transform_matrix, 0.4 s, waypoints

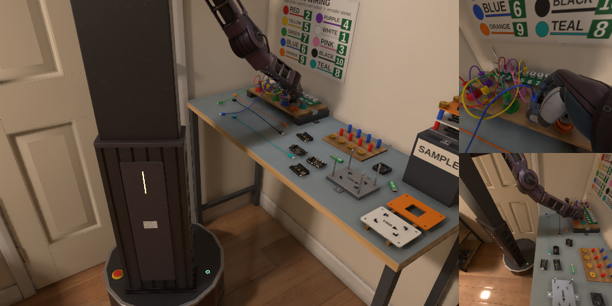R 292 -524 888, 60 33 -73, 49 -87 1, 3, tips 15 27 90, 15 49 92, 6 38 52, -8 36 47, -18 35 42. Base. Camera -1058 -228 1446, 85 -4 -53, -4 -100 1
matrix: 0.634 0.493 0.595 0.292 0.371 -0.870 0.326 -0.524 0.678 0.014 -0.735 0.888; gripper: 0.003; thumb: 0.015 0.027 0.090; index: 0.015 0.049 0.092; middle: 0.006 0.038 0.052; ring: -0.008 0.036 0.047; little: -0.018 0.035 0.042
base: 0.000 0.000 0.000

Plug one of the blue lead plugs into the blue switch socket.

matrix: 0.627 0.490 0.605 0.291 0.381 -0.871 0.311 -0.523 0.679 0.036 -0.733 0.884; gripper: 0.000; thumb: 0.016 0.036 0.086; index: 0.016 0.042 0.088; ring: -0.008 0.036 0.046; little: -0.019 0.035 0.042
